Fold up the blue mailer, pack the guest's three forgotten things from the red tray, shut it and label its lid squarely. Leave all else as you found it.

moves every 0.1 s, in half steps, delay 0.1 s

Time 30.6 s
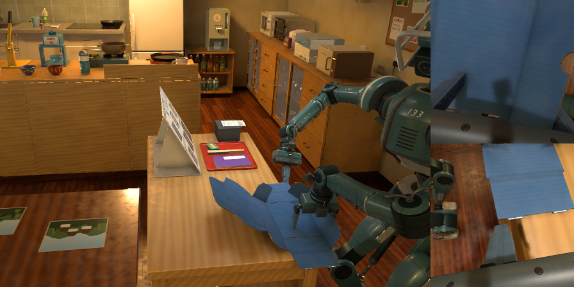C524 R577699596492579439403479484000e633624673 L585695522494598520599504512110e618630442

R497498477493498497500
R499452488486498492500
R498428490475496487500
R495422482464494482500
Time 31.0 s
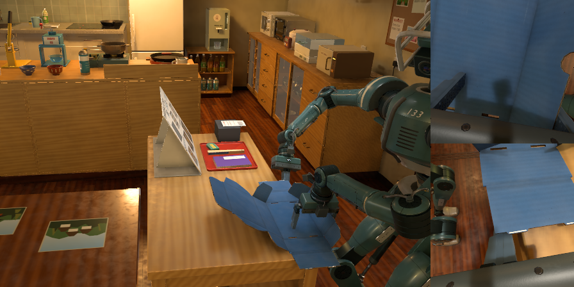C524 R576699591495576435403481485000e631627672 L585695522494598520599504512110e618630442

R491420470456494476500
R493418456450494469500
R496426446450496465500
R497440446455500467500
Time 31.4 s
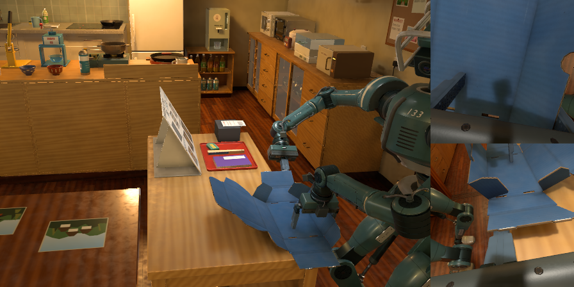C524 R575681585510552415401493484000e629629670 L585695522494598520599504512110e618630442

R499466467472500479500
R499490488
hold
hold
